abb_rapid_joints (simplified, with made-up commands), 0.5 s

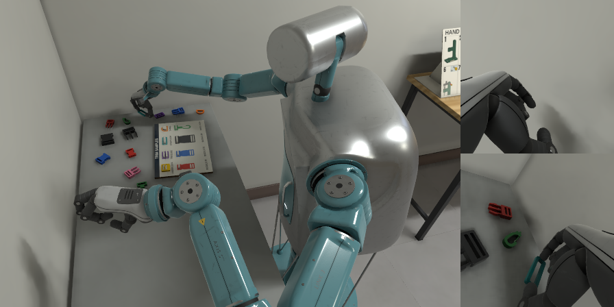R joints 58 38 -27 68 20 -75 47, 657 -468 33, 0 0 -100, 76 -65 0, 25, tips 16 19 107, 16 75 107, 7 44 65. L joints 81 65 -52 133 31 -75 63, 570 261 303, 57 0 -82, -82 0 -57, 23, tips 17 -20 106, 17 -73 107, 7 -43 74. Torso joints 210. Base. Camera 328 660 852, -2 -74 -67, -100 0 2
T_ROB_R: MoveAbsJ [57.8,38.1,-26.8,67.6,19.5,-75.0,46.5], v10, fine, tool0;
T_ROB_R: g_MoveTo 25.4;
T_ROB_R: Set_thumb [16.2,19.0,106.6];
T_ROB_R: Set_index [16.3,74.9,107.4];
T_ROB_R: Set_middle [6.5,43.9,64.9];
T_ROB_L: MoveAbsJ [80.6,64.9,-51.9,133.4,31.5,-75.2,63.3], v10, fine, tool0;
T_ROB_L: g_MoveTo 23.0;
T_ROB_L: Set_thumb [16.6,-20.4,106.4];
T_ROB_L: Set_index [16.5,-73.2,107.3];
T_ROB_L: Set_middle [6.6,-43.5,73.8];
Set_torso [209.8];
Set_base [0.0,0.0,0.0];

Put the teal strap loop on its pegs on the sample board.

T_ROB_R: MoveAbsJ [49.7,47.2,-24.7,78.1,45.8,-64.5,11.5], v100, fine, tool0;
T_ROB_R: g_MoveTo 10.7;
T_ROB_R: Set_thumb [16.6,27.0,104.5];
T_ROB_R: Set_index [17.3,66.7,104.5];
T_ROB_R: Set_middle [6.5,44.9,63.1];
T_ROB_L: g_MoveTo 23.4;
T_ROB_L: Set_thumb [17.0,-20.6,106.8];
T_ROB_L: Set_index [16.5,-73.3,107.2];
T_ROB_L: Set_middle [6.7,-43.5,73.9];
Set_base [-0.1,0.0,0.0];
